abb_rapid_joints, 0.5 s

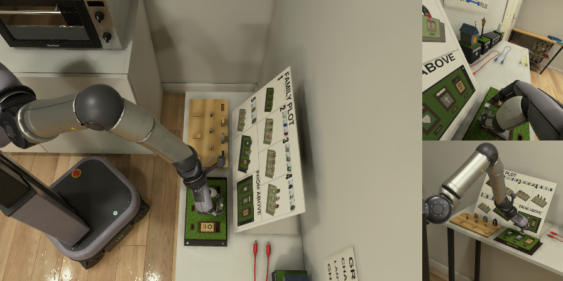R joints 151 41 -43 107 76 34 12, 286 -597 68, 40 -34 -85, -77 -62 -11, 11, tips 13 23 104, 13 54 105, 6 38 53, -8 35 47. Torso joints 761. Base. Camera 65 -764 1065, 32 30 -90, 68 -74 0
MoveAbsJ [151.3,41.3,-42.9,107.4,75.9,34.5,12.1], vmax, fine, tool0;
g_MoveTo 11.0;
Set_thumb [13.0,22.6,104.4];
Set_index [12.7,54.4,105.4];
Set_middle [5.8,38.1,52.8];
Set_ring [-8.1,35.5,47.4];
Set_torso [761.1];
Set_base [0.0,0.0,0.0];

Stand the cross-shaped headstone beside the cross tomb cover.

MoveAbsJ [151.1,42.0,-42.8,106.4,77.3,33.4,9.2], vmax, fine, tool0;
g_MoveTo 0.0;
Set_thumb [13.8,33.6,101.1];
Set_index [14.6,43.7,102.1];
Set_middle [5.8,38.1,52.7];
Set_ring [-8.1,34.7,48.1];
Set_base [0.0,0.1,0.0];
